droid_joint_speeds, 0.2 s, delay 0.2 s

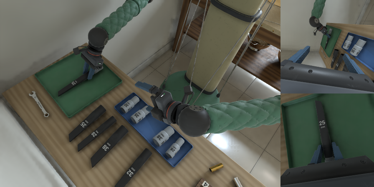R joints 5 21 -16 101 12 -74 24, 728 -289 23, 45 -3 -89, -7 -100 0, 32. L joints 25 33 -33 98 97 -68 -151, 726 87 228, -3 -90 -44, -6 44 -90, 110. Torso joints 915. Camera 1034 328 837, -42 -36 -83, -69 72 4

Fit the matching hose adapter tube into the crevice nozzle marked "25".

[0.00, 0.01, 0.01, 0.05, 0.01, -0.05, 0.00, 0.59, 0.00, 0.00, 0.00, 0.00, 0.00, 0.00, 0.00, 0.00, 0.000]
